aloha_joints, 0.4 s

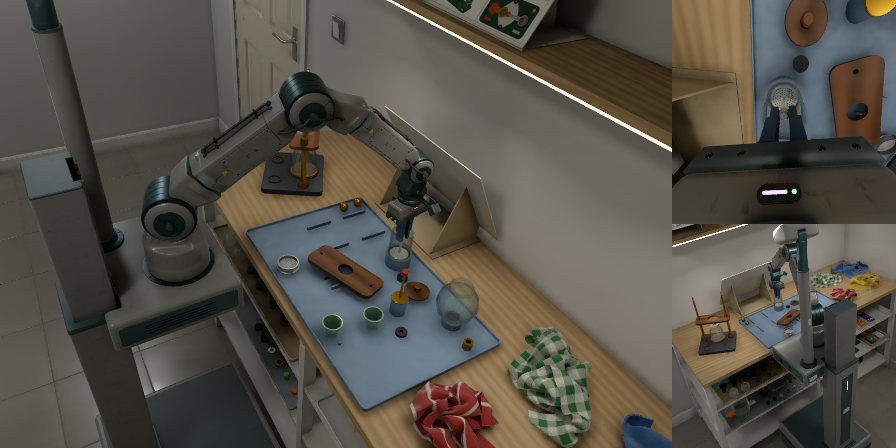R joints 19 45 8 86 -8 49 -108, 626 -137 108, 0 0 -100, -99 -17 0, 13. Torso joints 601. Base. Camera -140 -964 1024, 43 65 -63, 86 -51 7
[0.332, 0.789, 0.144, 1.508, -0.135, 0.857, -1.883, 0.12, 0.601, 0.000, 0.000, 0.000]

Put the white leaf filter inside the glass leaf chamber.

[0.331, 0.795, 0.144, 1.509, -0.137, 0.849, -1.882, 0.08, 0.601, 0.000, 0.000, 0.000]
